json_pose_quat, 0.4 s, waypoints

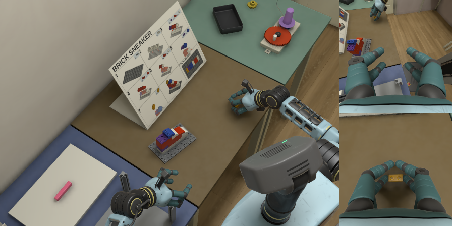R 527 -402 29, 69 15 -71, 21 -98 -1, 1, tips 19 -10 131, 19 8 131, -19 24 131, -19 -24 131. L 338 51 209, 0 -82 -57, -100 -1 1, 44, tips 19 30 131, 19 -30 131, -19 -31 131, -19 30 131. Base. Camera -96 421 1446, 44 -35 -83, -64 -77 -2
{"right": {"position": [0.527, -0.402, 0.029], "rotation": [0.042, -0.919, -0.095, -0.380], "gripper": 0.001, "thumb": [0.019, -0.010, 0.131], "index": [0.019, 0.008, 0.131], "middle": [-0.019, 0.024, 0.131], "ring": [-0.019, -0.024, 0.131]}, "left": {"position": [0.338, 0.051, 0.209], "rotation": [0.328, 0.630, -0.623, 0.326], "gripper": 0.044, "thumb": [0.019, 0.030, 0.131], "index": [0.019, -0.030, 0.131], "middle": [-0.019, -0.031, 0.131], "ring": [-0.019, 0.030, 0.131]}, "base": [0.000, 0.000, 0.000]}

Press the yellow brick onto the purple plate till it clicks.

{"right": {"position": [0.527, -0.402, 0.046], "gripper": 0.000, "thumb": [0.019, -0.004, 0.129], "index": [0.019, 0.000, 0.129], "middle": [-0.019, 0.018, 0.130], "ring": [-0.019, -0.017, 0.130]}, "left": {"index": [0.019, -0.031, 0.131]}}
